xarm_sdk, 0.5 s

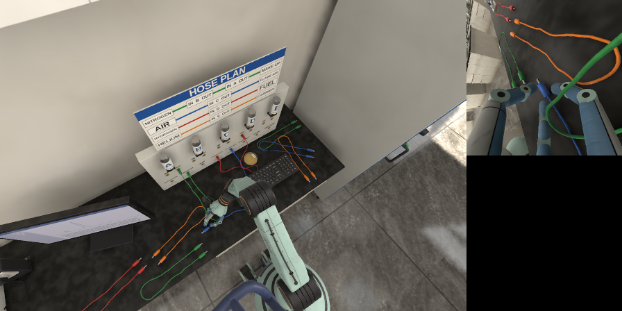R 409 159 42, -18 74 -65, 14 -63 -76, 28, tips 0 -22 147, 19 11 146, -19 11 147. Base. Camera 168 169 1216, 39 -26 -89, -54 -84 1
arm.set_servo_cartesian([408.5, 158.9, 42.2, -130.3, 0.3, 13.1])
arm.set_gripper_position(167)
arm.move_thumb(0.0, -22.4, 147.0)
arm.move_index(18.9, 10.9, 146.3)
arm.move_middle(-18.8, 10.9, 146.5)
base.move(0.0, 0.0, 0.0)

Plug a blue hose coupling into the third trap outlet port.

arm.set_servo_cartesian([389.0, 176.8, 20.6, -130.5, 0.1, 6.4])
arm.move_thumb(0.0, -22.4, 146.9)
arm.move_index(18.9, 11.0, 146.3)
arm.move_middle(-18.5, 10.5, 146.1)
base.move(0.1, 0.0, 0.0)
